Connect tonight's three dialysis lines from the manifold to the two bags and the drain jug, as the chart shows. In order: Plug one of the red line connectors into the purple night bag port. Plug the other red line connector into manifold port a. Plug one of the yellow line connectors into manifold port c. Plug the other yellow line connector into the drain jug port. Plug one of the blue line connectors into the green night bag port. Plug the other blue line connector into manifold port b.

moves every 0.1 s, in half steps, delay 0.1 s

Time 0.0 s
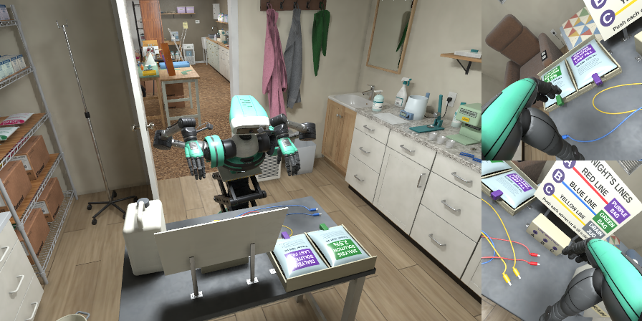C528 R452665541500600501536501407096t515488623i521606624m504606625r487607622l472604602e393658617 L551666550499600500463500593096t515512623i521394624m504394625r487393622l472396602e593655631

hold
Lm500502500
Li498500500m500519499r500511501l500502501
Li496500500m500544485r500542494l502524507
Li495500500m501555462r502563467l506554496
Lm502541456r503551448l507561468
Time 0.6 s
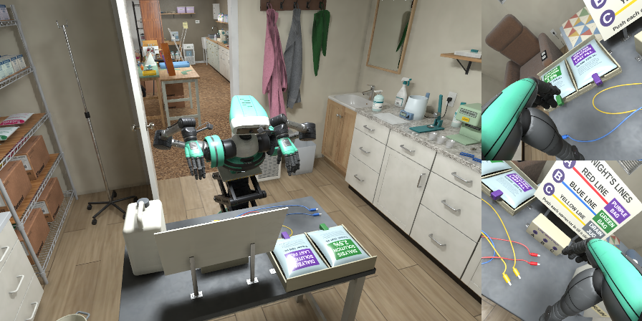C528 R452665541500600501536501407096t515488623i521606624m504606625r487607622l472604602e393658617 L551666550499600500463500593086t515512623i518395624m504427617r487422620l473411608e593655631

Li498500500m502518469l504538454
Lm501504487l502511463
Lm500501494l500500484
Lm500500495r500500495l501500495
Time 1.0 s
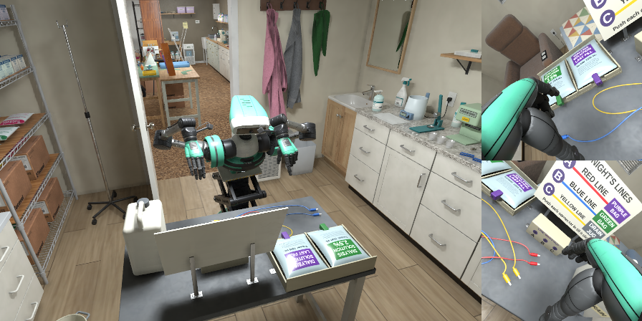C528 R452665541500600501536501407096t515488623i521606624m504606625r487607622l472604602e393658617 L551666550499600500463500593072t515512623i516395624m506456578r490460571l479461563e593655631

R499496501 L499496501l500500498
R500486503e499488504 L500486503r500499497e497500497
R499476504e499472510 L499474504e494496494
R499466504499500499500e497458514 L497464506497500500500e493484499
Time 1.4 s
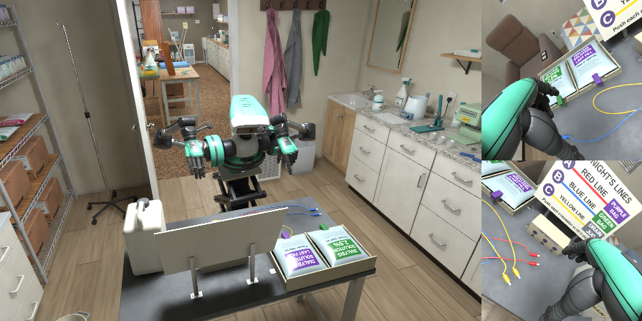C528 R452663541500600501536501407096t515488623i521606624m504606625r487607622l472604602e394658618 L551664550499600500463500593072t515512623i515394624m506456574r490460567l479461560e593655631

R499460504e497450514 L499460504e490476501
R499452504e500440514 L500452503e486468503
R500446503e501434516 L500448503e483464503
R501448501499500501500e503434514 L499448501e482460504
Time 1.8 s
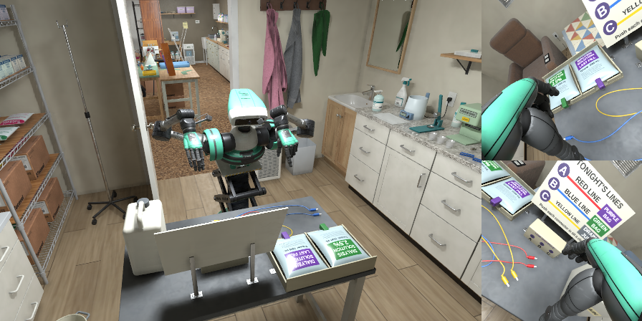C528 R452653542500600500536500407096t515488623i521606624m504606625r487607622l472604602e393647621 L551654551499600499463501593072t515512623i515394624m506456574r490460567l479461560e590650631

R500454500e501440513 L500454500e484460507
R500458500e500446511 L500458500e487464507
R500458500e500446511 L500458500e487464507
R500456500e500444511 L500458500e487462507
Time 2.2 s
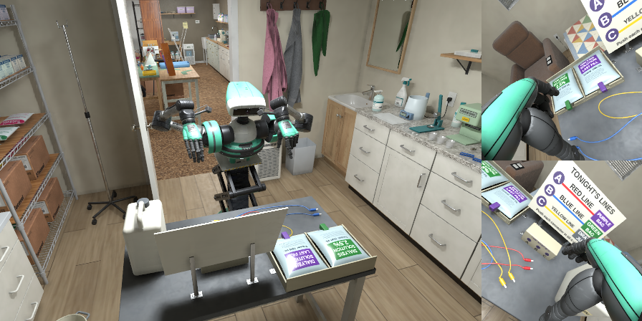C528 R452643542500600500536500407096t515488623i521606624m504606625r487607622l472604602e394633623 L551644551499600499463501593072t515512623i515394624m506456574r490460567l479461560e587642632

R500456500e500444511 L500458500e489460508
R500458500e500446511 L500458500e489460508
R500458500e501446510 L500458500e487462507
R500460500e501448510 L500460500e487462507
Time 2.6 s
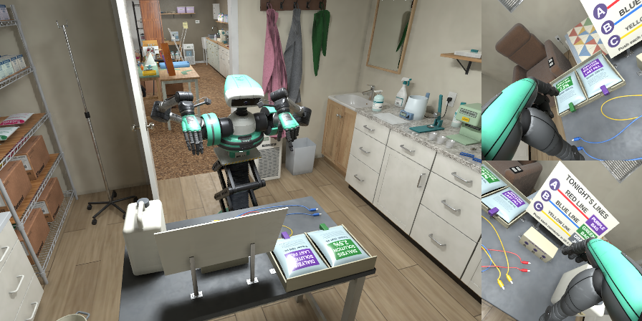C528 R452634542500600500536500407096t515488623i521606624m504606625r487607622l472604602e394621625 L551635551499600499463501593072t515512623i515394624m506456574r490460567l479461560e584633634

R500462500e500450508 L500462500e489462508
R500460500e501450507 L500460500e487462507
R501458499e501450507 L500458500e487462507
R500458500e503450506 L500458500e486462506
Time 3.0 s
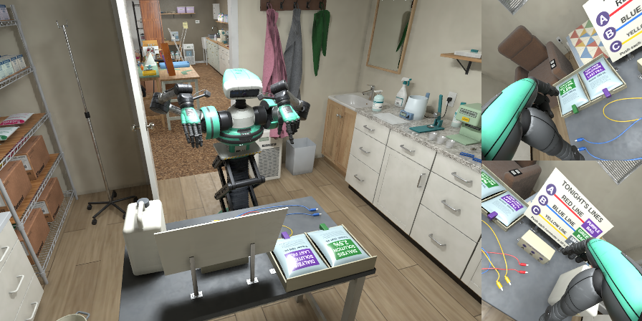C528 R452625542500600500536500407096t515488623i521606624m504606625r487607622l472604602e395610627 L551626551499600499463501593072t515512623i515394624m506456574r490460567l479461560e581625635

R500460500e503452506 L501462499e489462506
R501460499e503452506 L501460499e487462504
R501460499e504452504 L500460500e487462504
R500460500e501454504 L500462500e487464504
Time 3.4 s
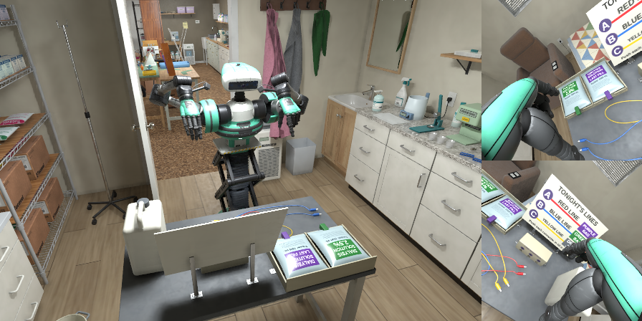C528 R452617542500600500536500407096t515488623i521606624m504606625r487607622l472604602e395600628 L551617551499600499463501593072t515512623i515394624m506456574r490460567l479461560e578617636

R500464500e500456503 L500464500e490466504
R501458499e503452503 L501458499e487462504
R501458499501500499500e504452501 L501458499e486460503
R500460500e503454503 L500462500e487464501
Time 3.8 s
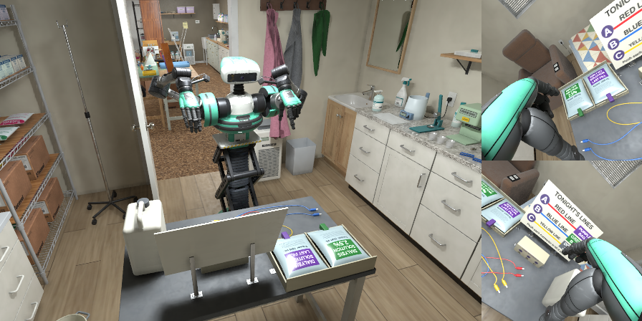C528 R452608542500600500536500407096t515488623i521606624m504606625r487607622l472604602e396590629 L551609551499600499463501593072t515512623i515394624m506456574r490460567l479461560e576609637

R500462500e501456501 L501464499e487466501
R501462499e501458501 L501464499e487466501
R501466499e500460500 L500466500500500500500e489468500
R500474500e497462500 L500474500e492474500
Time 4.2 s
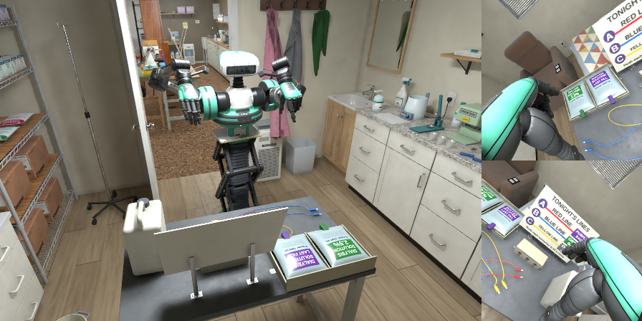C528 R452600542500600500536500407096t515488623i521606624m504606625r487607622l472604602e397580629 L551601551499600499463501593072t515512623i515394624m506456574r490460567l479461560e573602638

R500484500e497474500 L500484500e493486499
Re499490499 L501494499500500500500e493498496
hold
hold
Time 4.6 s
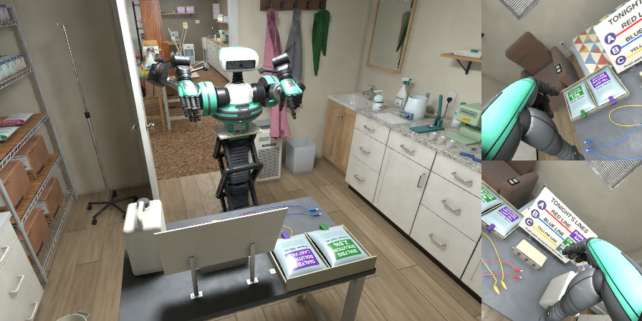C528 R452598542500600500536500407096t515488623i521606624m504606625r487607622l472604602e396575630 L551599550499600499463500593072t515512623i515394624m506456574r490460567l479461560e572599637

L500496500500500500500
hold
hold
R500496500 B501497497
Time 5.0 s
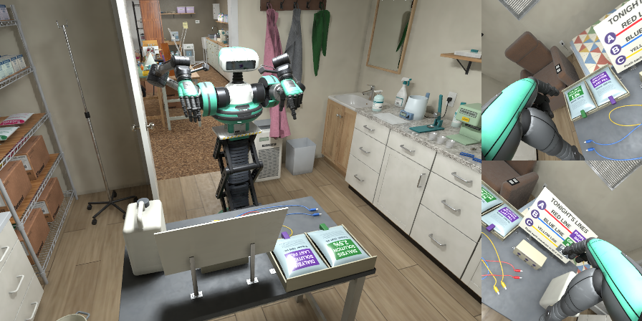C528 R453598541500600500536500407096t515488623i521606624m504606625r487607622l472604602e396575630 L552599550499600500463500593072t515512623i515394624m506456574r490460567l479461560e572599637

B505489492
L496498499 B509479485
B513470479
B516462472
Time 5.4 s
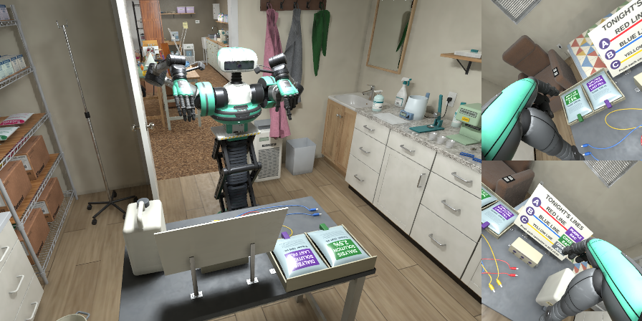C528 R445597539499600500534500406096t515488623i521606624m504606625r487607622l472604602e392575628 L544598545499600499466500594072t515512623i515394624m506456574r490460567l479461560e567599632

B519455466
B521448462
B523443458
B525439455
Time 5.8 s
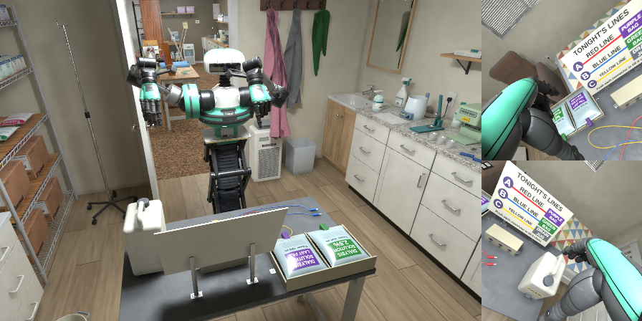C528 R413598529500600500524500403096t515488623i521606624m504606625r487607622l472604602e372575625 L512599525499600500476500597072t515512623i515394624m506456574r490460567l479461560e547599612

B526436453
B526434453
B526435453
B525437454
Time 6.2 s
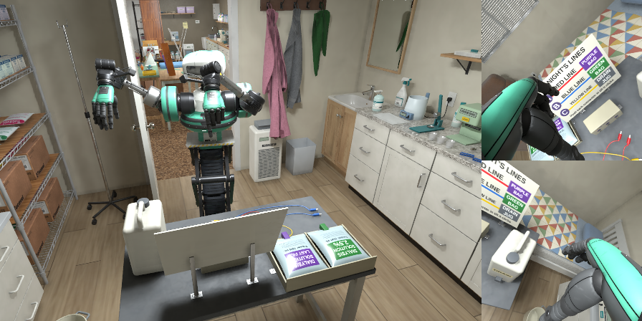C528 R369598522500600500510500401096t515488623i521606624m504606625r487607622l472604602e343575623 L467599505499600500489500599072t515512623i515394624m506456574r490460567l479461560e514599586

B524441456
B522445460
B520451464
R506496503501500501500 B517459469
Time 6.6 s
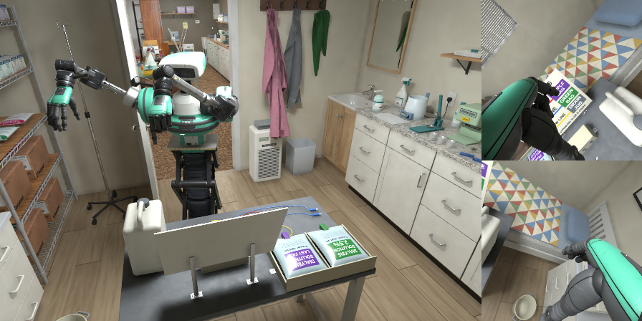C528 R330598522500600500498500400096t515488623i521606624m504606625r487607622l472604602e315575625 L424599492500600500502500600072t515512623i515394624m506456574r490460567l479461560e481599567

B514467475
B511475482
B507485489
hold
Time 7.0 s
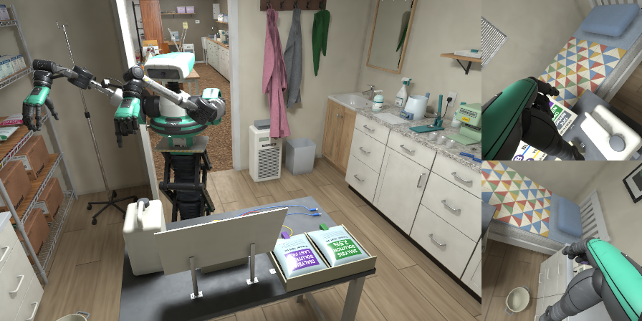C528 R308598524501600501491501400096t515488623i521606624m504606625r487607622l472604602e300575628 L401599488500600500509500600072t515512623i515394624m506456574r490460567l479461560e460599557

hold
L514502503
L521526507t500494501i500505501e535516490
L530554510t500489501i500511501e572528488
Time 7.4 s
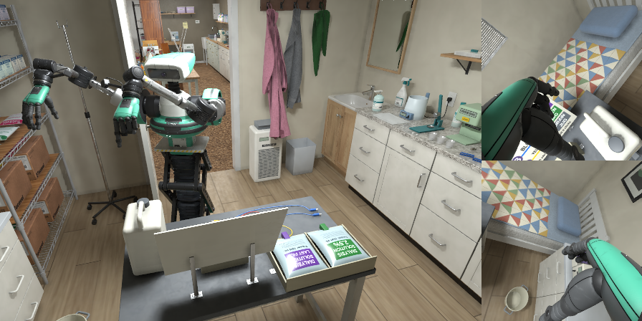C528 R309597524500600501491501400096t515488623i521606624m504606625r487607622l472604602e298575628 L402599488499600500509500600072t515512623i515395624m506456574r490460567l479461560e458599556

Re500500500 L548582514t500489501i500511501e596548489
L564598519501498501500t500490500i500512496e599570495
L572602522503496503500t500490494i500514487e593576503
L572602522503494503500t500488486i501514483e590572515
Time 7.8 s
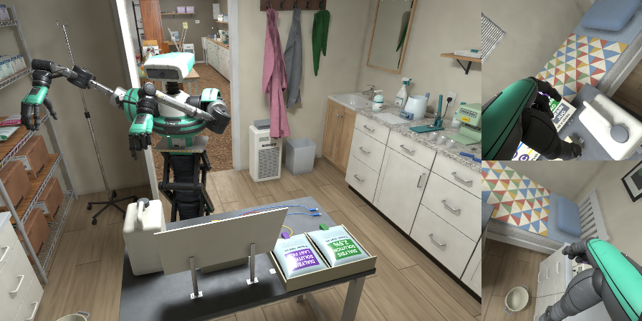C528 R308598524500600501491501400096t515488623i521606624m504606625r487607622l472604602e298574628 L412617491499600499508501600049t515498624i516411623m506456574r490460567l479461560e476609554

L569602522503492503500t501488483i501510487
L568602520501490504500t501491487i501510494
L566604519501488504500t501489494i501510499
L566604519501488504500t500490498i500505500
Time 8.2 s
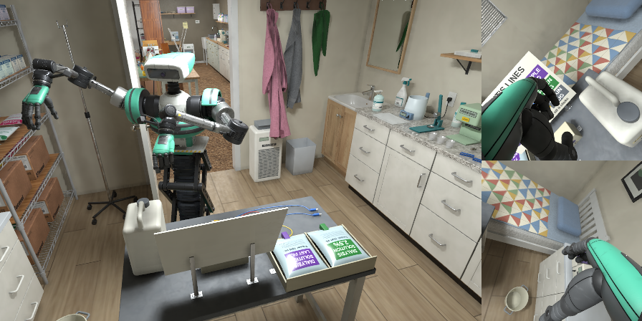C528 R308598524500600501491501400096t515488623i521606624m504606625r487607622l472604602e298574628 L427639496496600499501501600027t517483607i517427608m506456574r490460567l479461560e495624559

L568602520501486504500t500495500i500504500
L569602522500484506500t500499500
L568602523500482506500
L566602522501482507500t500498500
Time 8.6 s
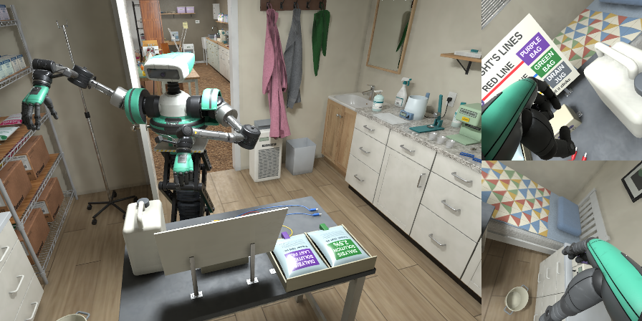C528 R308598524500600501491501400096t515488623i521606624m504606625r487607622l472604602e298574628 L441661500492600499490501600017t517477607i517432608m506456574r490460567l479461560e510635569

L565602520500480508500t500499499i500502499r500500499
L566604519499478507500t500496498i501505498m500500498r500500497l500499498
L568604520499476507500t500499500i500501500m500500501r500500499l501500500
L566602522499476510500t501499501i500498501m500500501r500500501
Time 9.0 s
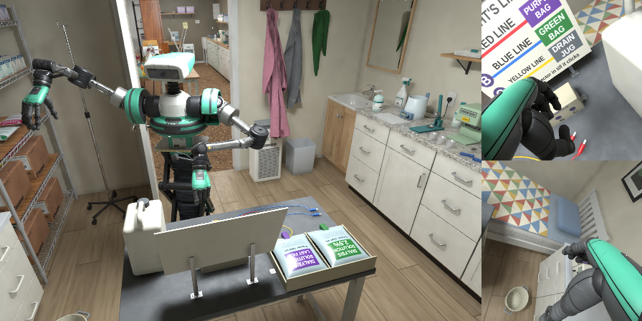C528 R308598524500600501491501400096t515488623i521606624m504606625r487607622l472604602e298574628 L455683504487599497475500597013t517474605i518435606m506456573r490460565l478461559e521641582

L566604522497474511500l500500501
L566604522496470510500
L564604522496466510500e517510537
L562604520494464511500e511512531
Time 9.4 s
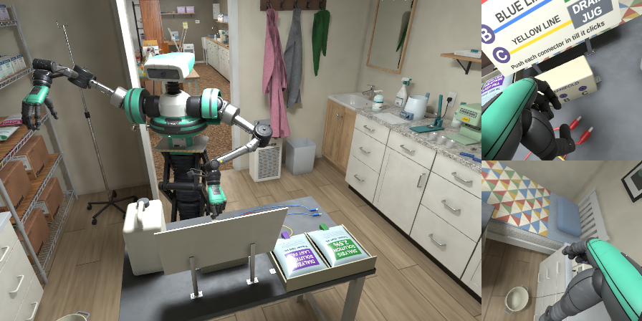C528 R308598524500600501491501400096t515488623i521606624m504606625r487607622l472604602e298574628 L469705508481598491456500590014t518474607i518432608m506456574r490460566l479461560e527644594

L559600520493464510500e504518527
L554594520493464510500
L540576514491470508500
L527558510494476506500
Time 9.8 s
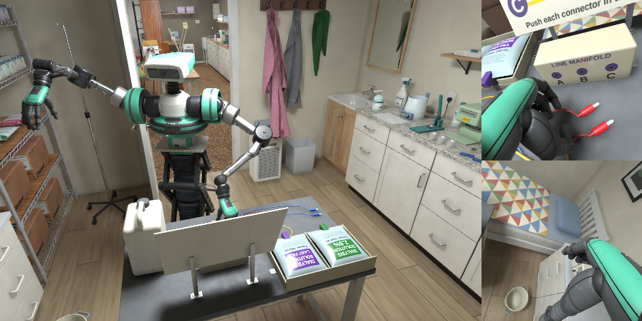C528 R308597524500600501491501400096t515488623i521606624m504606625r487607622l472604602e298574628 L481726512477595481434499575014t518474607i518432608m506456574r490460566l478461560e528648599

L513530504
L504508501499496501500
hold
hold
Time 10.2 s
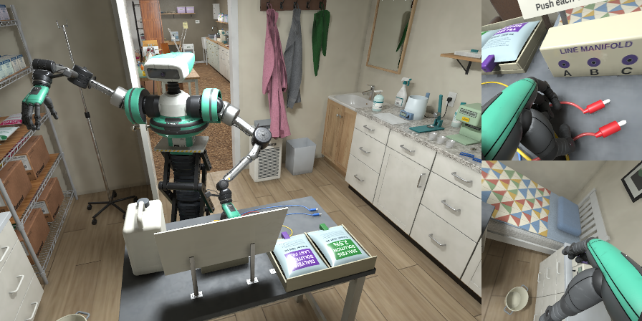C528 R308598524500600501491501400096t515488623i521606624m504606625r487607622l472604602e298574628 L483732513477594477429500570014t518474607i518432608m506456574r490460566l478461560e527651601

hold
L500500500
hold
L499500499
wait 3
L489500489
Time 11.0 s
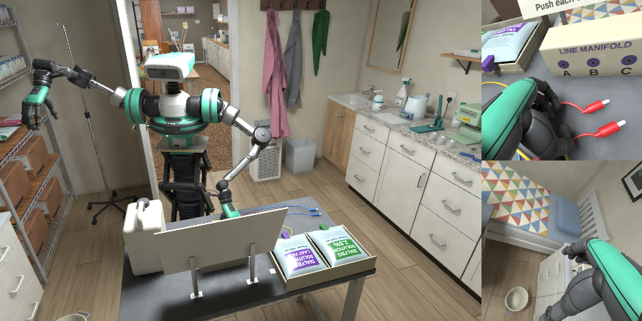C528 R308598524500600501491501400096t515488623i521606624m504606625r487607622l472604602e298574628 L483732513477594477429500570014t518474607i518432608m506456574r490460566l478461560e527651601

L478500474
L469504460500498497500
L466510457
L471518464
